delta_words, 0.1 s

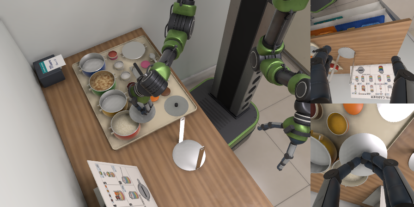R -100 1042 629, 0 100 0, 90 0 -44, 4, tips 0 -12 145, 12 8 146, -12 11 147. L 364 936 404, -41 91 -8, 19 0 -98, 126, tips 0 75 145, 12 -74 147, -12 -74 147. Base. Camera 1139, -3 85 53, 100 4 0

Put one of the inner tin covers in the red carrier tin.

R left 53 down 4 near 30 tipaway 0 close 4t500510496i500495498m500491496 L right 0 tipaway 0 B500500500
